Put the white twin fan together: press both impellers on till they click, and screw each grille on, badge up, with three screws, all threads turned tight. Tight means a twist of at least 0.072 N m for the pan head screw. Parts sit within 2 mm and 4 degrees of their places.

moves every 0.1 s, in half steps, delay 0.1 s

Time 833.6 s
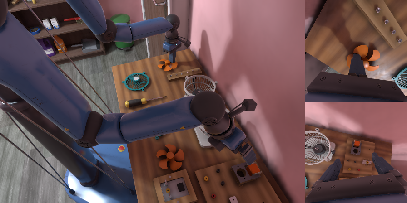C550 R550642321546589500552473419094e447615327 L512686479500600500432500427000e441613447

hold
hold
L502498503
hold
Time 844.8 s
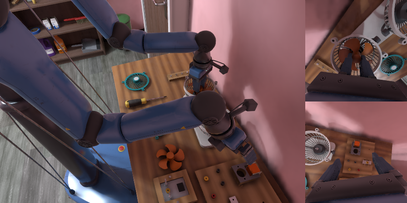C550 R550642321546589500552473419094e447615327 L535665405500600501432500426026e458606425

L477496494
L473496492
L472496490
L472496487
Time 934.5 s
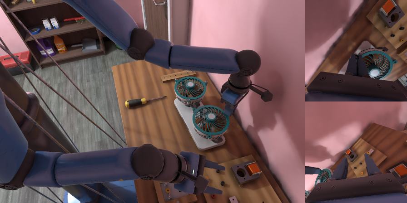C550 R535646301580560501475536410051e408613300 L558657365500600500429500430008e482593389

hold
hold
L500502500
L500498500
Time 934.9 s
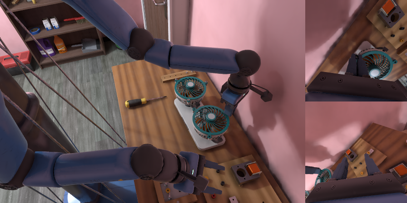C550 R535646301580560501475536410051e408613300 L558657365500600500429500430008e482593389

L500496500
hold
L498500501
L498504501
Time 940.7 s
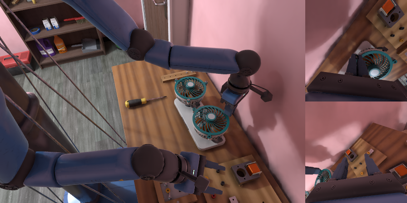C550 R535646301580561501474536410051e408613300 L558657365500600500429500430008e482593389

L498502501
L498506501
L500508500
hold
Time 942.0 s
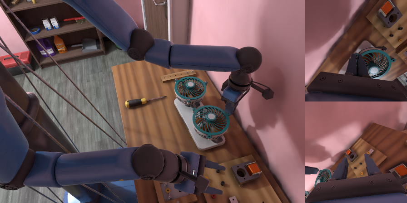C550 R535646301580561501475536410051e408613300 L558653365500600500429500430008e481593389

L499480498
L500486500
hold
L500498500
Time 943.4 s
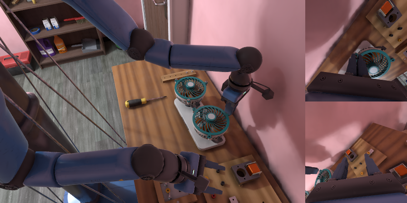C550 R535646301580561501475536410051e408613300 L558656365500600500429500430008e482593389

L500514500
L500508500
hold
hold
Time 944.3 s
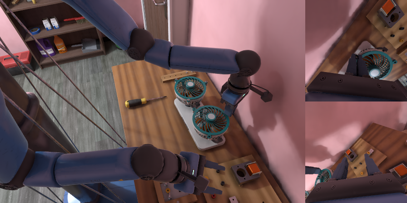C550 R535646301580561501475536410051e408613300 L558657365500600500429500430008e482593389

L500500500
L500502500
L500504500
L500506500
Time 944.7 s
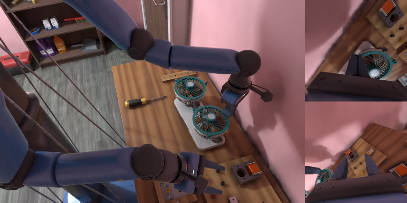C550 R535646301580560501475536410051e408613300 L558657365500600500429500430008e482593389

hold
hold
hold
L500502500
L499498498
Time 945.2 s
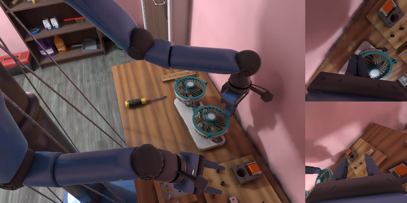C550 R535646301580560501475536410051e408613300 L558657365500600500429500430008e482593389

L497496499
hold
L498500501
L498504501
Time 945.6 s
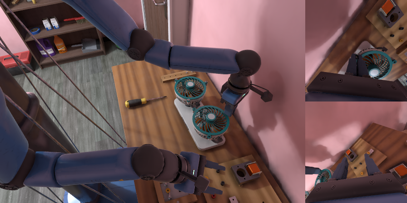C550 R535646301580560501475536410051e408613300 L558657365500600500429500430008e482593389

L498506501
L500506500
hold
hold
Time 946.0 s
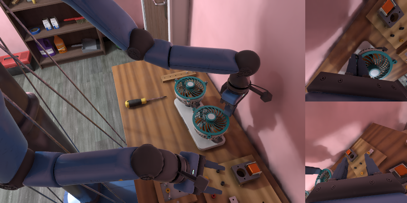C550 R534646301580560501475536410051e408613300 L558657365500600500429500430008e482593389

L498502501
L498498501
L501496502
hold
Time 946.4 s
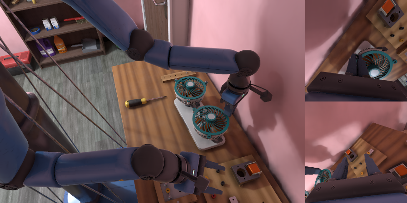C550 R535646301580561501475536410051e408613300 L558657365500600500429500430008e481593389

L501500502
L501502502
L500504500
L500506500
hold
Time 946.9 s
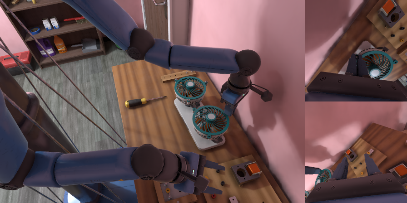C550 R535646301580560501475536410051e408613300 L558657365500600500429500430008e482593389

hold
hold
L500502500
L499498498
L499496498
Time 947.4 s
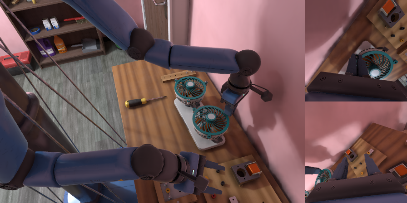C550 R535646301580561501475536410051e408613300 L558657365500600500429500430008e482593389

L499496496
L499500496
L499504498
L500506500
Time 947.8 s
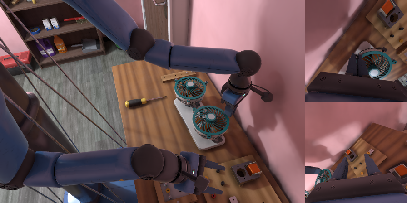C550 R535646301580560501475536410051e408613300 L558657365500600500429500430008e482593388

L500506500
hold
hold
L498502501
L498498501
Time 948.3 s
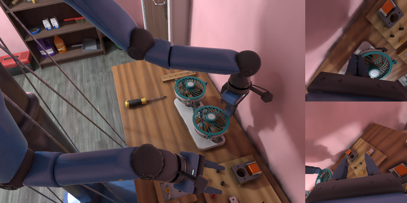C550 R535646301580560501475536410051e408613300 L558657365500600500429500430008e482593388

L501496502
L502496503
L501500502
L500504500
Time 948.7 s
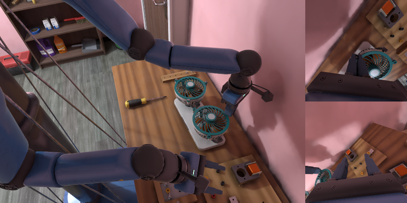C550 R535646301580561501475536410051e408613300 L558657365500600500429500430008e482593389

L500504500
L500506500
hold
hold
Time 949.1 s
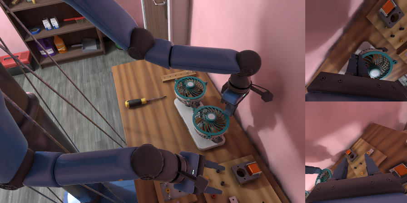C550 R535646301580560501475536410051e408613300 L558657365500600500429500430008e482592388

hold
L500502500
L498498501
L497496502
L497496502
L496500501
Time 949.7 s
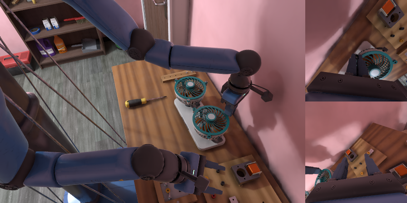C550 R535646301580561501475536410051e408613300 L558657365500600500429500430008e482593389

L497504499
L500506500
L500506500
hold
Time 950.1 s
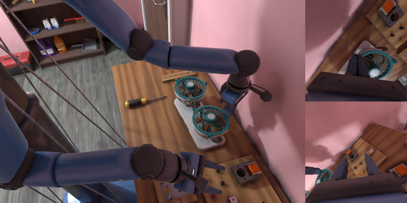C550 R535646301580560501475536410051e408613300 L557657365500600500429500430008e481593389

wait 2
L500502500
L500496500
L500486500
L502476499500498500500
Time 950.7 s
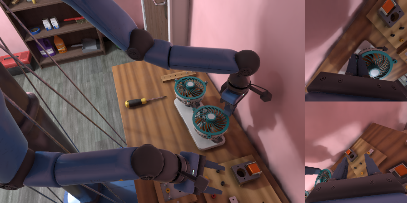C550 R535646301580561501475536410051e408613300 L557657365500600500429500430008e481594389

L499474498
L499476498500498500500
L500480500500498500500
L502486499
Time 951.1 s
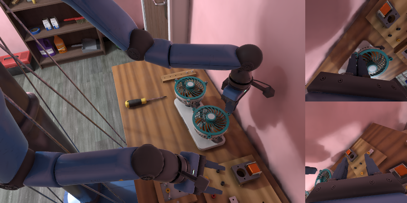C550 R535646301580560501475536410051e408613300 L557651365500600500430500429008e481593389

L500494500
hold
hold
hold
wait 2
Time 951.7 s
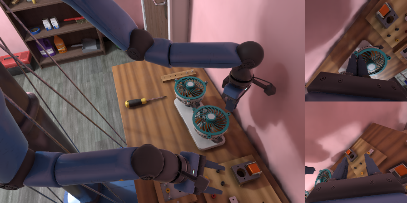C550 R535646301580560501475536410051e408613300 L558650365500600500430500429008e481593389

L500504500
L500510500
L500516500
L500520500
L500520500
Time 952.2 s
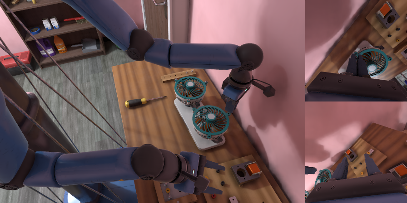C550 R535646301580561501475536410051e408613300 L558653365500600500430500429008e481593389

L500516500
L500514500
L500514500
L500512500
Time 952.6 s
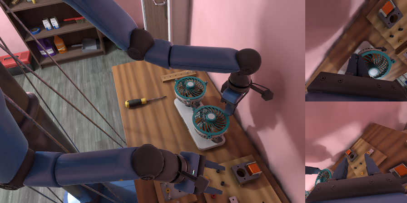C550 R535646301580560501475536410051e408613300 L558656365500600500430500429008e482593389

L498514501
hold
hold
L498506501
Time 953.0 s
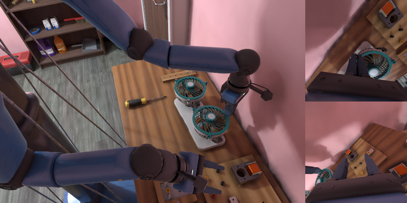C550 R534646301580560501475536410051e408613300 L558656365501600500430500429008e482593389

L498498501
L498496501
hold
hold
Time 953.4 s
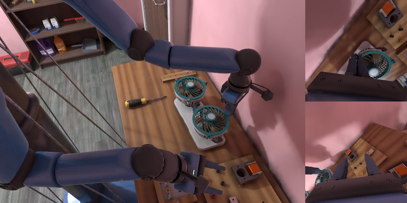C550 R535646301580561501474536410051e408613300 L558656365500600500430500429008e481593389

L498500501
L498504501
L500508500
L500510500
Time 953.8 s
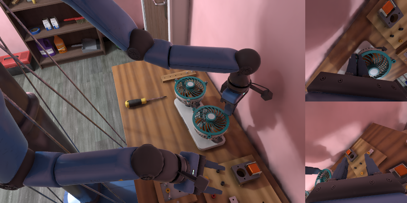C550 R535646301580560501475536410051e408613300 L557656365500600500430500429008e481593389

L500508500
L500506500
hold
hold
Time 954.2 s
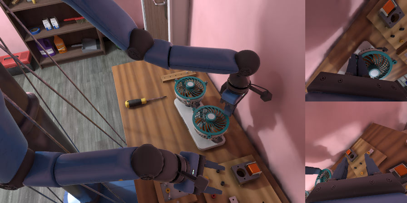C550 R534646301580560501475536410051e408613300 L557657365500600500430500429008e481593389

hold
L500502500
L500498500
L502496499
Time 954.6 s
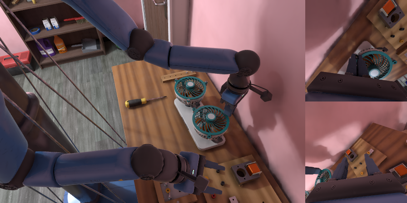C550 R535646301580560501475536410051e408613300 L557657365500600500430500429008e481593389

hold
L499500498
L499504498
L500504500
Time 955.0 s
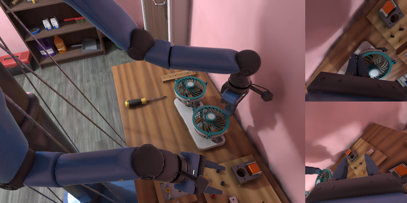C550 R535646301580560501475536410051e408613300 L558657365500600500430500429008e482593389

L500506500
hold
hold
L500502500
L500498500
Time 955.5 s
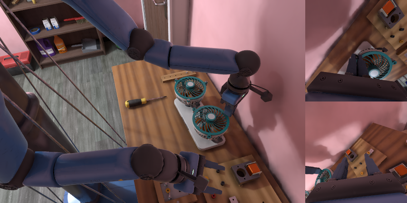C550 R535646301580560501475536410051e408613300 L558657365500600500430500429008e482593389

L498496501
L497496499
L497500499
L497504499
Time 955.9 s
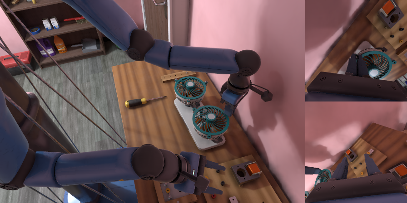C550 R535646301580561501475536410051e408613300 L558657365500600500430500429008e481593389

L498506501
L498506501
L498506501
hold
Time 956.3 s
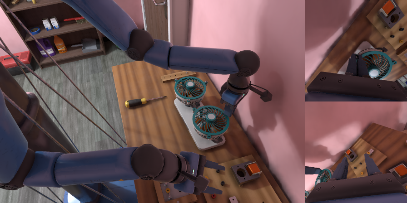C550 R535646301580560501475536410051e408613300 L557657365500600500430500429008e481593389

hold
L498502501
L498498501
L501496502
hold
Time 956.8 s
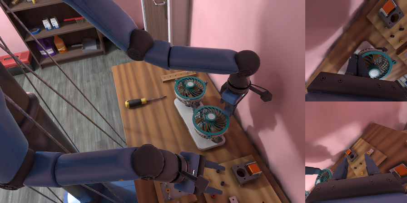C550 R535646301580561501475536410051e408613300 L558657365500600500430500429008e481593389

L503500501
L500502500
L500504500
L500506500
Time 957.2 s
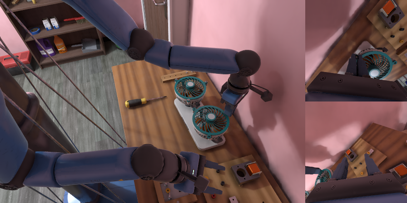C550 R535646301580560501475536410051e408613300 L558657365500600500430500429008e482593389

hold
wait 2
L500502500
L500498500
L502496499
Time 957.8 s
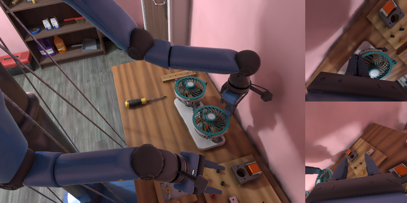C550 R535646301580560501475536410051e408613300 L558657365500600500430500429008e482593389

hold
L499500498
L499504498
L500506500
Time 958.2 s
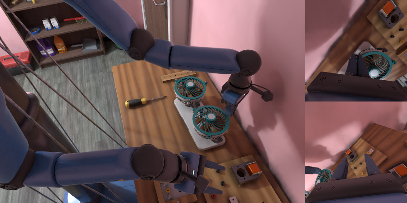C550 R535646301580560501475536410051e408613300 L558657365500600500430500429008e482593388

L500506500
hold
hold
L500502500
L500498500
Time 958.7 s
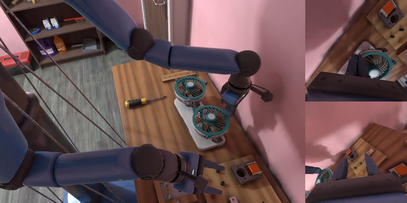C550 R535646301580560501475536410051e408613300 L558657365500600500430500429008e482593388

L497496502
L495498503
hold
L497502499
